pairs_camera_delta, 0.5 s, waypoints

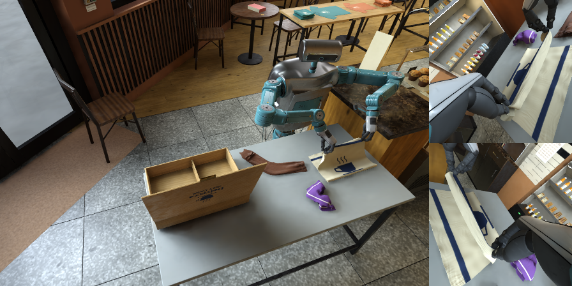R 618 38 1428, 2 71 70, 69 50 -52, 0, tips 13 37 125, 23 49 125, 5 53 126. L 867 -26 1485, 2 71 70, 10 -70 71, 0, tips 14 -39 125, 24 -48 125, 5 -50 126. Base. Camera 1162, -2 -71 -70

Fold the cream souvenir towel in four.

R: position x=-7 y=+7 z=+40 rotation rx=+0.1 ry=-0.1 rz=+0.0 thumb thumb_x=+4 thumb_y=+26 thumb_z=-10 index index_x=-4 index_y=-13 index_z=-6 middle middle_x=-1 middle_y=-9 middle_z=-4 | L: position x=-7 y=+8 z=+40 rotation rx=+0.1 ry=+0.0 rz=+0.0 grip=+1 thumb thumb_x=+3 thumb_y=-22 thumb_z=-9 index index_x=-4 index_y=+14 index_z=-6 middle middle_x=+0 middle_y=+7 middle_z=-4 | base forward=+0 left=+0 turn_left=+0.0
